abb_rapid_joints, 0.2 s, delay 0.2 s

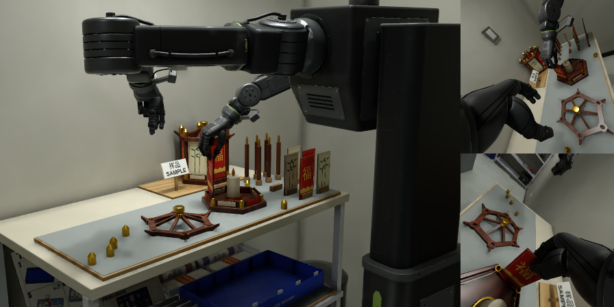R joints 86 19 -111 83 95 -26 -17, 541 49 166, 10 4 -99, 25 97 7, 0, tips 14 37 103, 19 49 105, 3 48 102, -8 34 55, -18 33 50. L joints 101 82 -106 122 90 -48 -2, 450 276 285, 0 -1 -100, -76 65 0, 54, tips 12 -6 105, 20 -72 105, 5 -73 105, -8 -34 55, -18 -33 50. Torso joints 823. Base. Camera -704 883 507, 79 -57 -22, -58 -81 0
T_ROB_R: MoveAbsJ [85.7,19.5,-110.9,83.1,95.4,-26.3,-17.4], vmax, fine, tool0;
T_ROB_R: g_MoveTo 0.0;
T_ROB_R: Set_thumb [13.7,36.9,103.0];
T_ROB_R: Set_index [18.6,49.4,104.8];
T_ROB_R: Set_middle [3.1,48.2,102.4];
T_ROB_R: Set_ring [-8.3,33.8,55.3];
T_ROB_R: Set_little [-18.2,32.8,50.0];
T_ROB_L: MoveAbsJ [100.8,82.2,-105.6,121.9,89.8,-47.8,-1.7], vmax, fine, tool0;
T_ROB_L: g_MoveTo 54.4;
T_ROB_L: Set_thumb [12.4,-5.6,104.6];
T_ROB_L: Set_index [20.1,-72.4,105.1];
T_ROB_L: Set_middle [5.1,-72.8,105.2];
T_ROB_L: Set_ring [-8.2,-34.0,55.5];
T_ROB_L: Set_little [-18.0,-32.6,50.2];
Set_torso [822.7];
Set_base [0.0,0.0,0.0];

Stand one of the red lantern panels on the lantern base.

T_ROB_R: MoveAbsJ [84.9,19.6,-110.7,83.1,95.4,-25.7,-17.7], vmax, fine, tool0;
T_ROB_R: g_MoveTo 0.6;
T_ROB_R: Set_thumb [13.7,48.4,97.8];
T_ROB_R: Set_index [18.1,44.5,103.3];
T_ROB_R: Set_middle [3.5,43.2,99.9];
T_ROB_R: Set_ring [-8.3,34.0,56.1];
T_ROB_R: Set_little [-18.0,32.1,49.8];
T_ROB_L: g_MoveTo 55.0;
T_ROB_L: Set_thumb [12.8,-5.0,104.7];
T_ROB_L: Set_index [20.2,-72.8,105.0];
T_ROB_L: Set_middle [5.3,-73.6,105.3];
T_ROB_L: Set_ring [-8.3,-34.1,54.8];
T_ROB_L: Set_little [-17.8,-32.7,50.8];
Set_base [0.1,0.0,0.0];
